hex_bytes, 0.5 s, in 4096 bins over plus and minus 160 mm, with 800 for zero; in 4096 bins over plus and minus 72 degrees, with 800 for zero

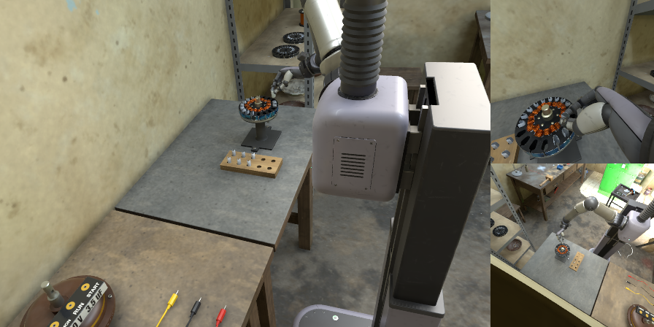R 37 599 1175, -68 62 -39, -48 3 88, 0, tips 13 30 104, 13 48 105, 6 38 53, -9 35 47. Base. Camera 1586, -7 61 79, 99 11 0

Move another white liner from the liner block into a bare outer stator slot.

7BF83482B800800800FFF800800800800800800800800800800800800800800800
